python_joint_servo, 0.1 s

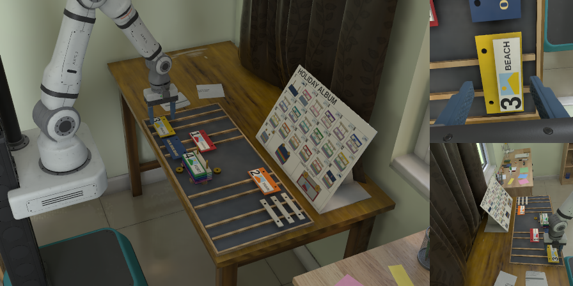R joints -15 18 132 0 30 -74, 423 98 56, 0 0 -100, -100 1 0, 67. Torso joints 396. Camera -32 -1389 1112, 32 73 -60, 92 -40 1
arm.servo_j([-0.265, 0.321, 2.308, -0.004, 0.515, -1.296])
arm.gripper.move(0.067)
torso.move(0.396)

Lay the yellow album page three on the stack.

arm.servo_j([-0.269, 0.358, 2.312, -0.004, 0.474, -1.292])
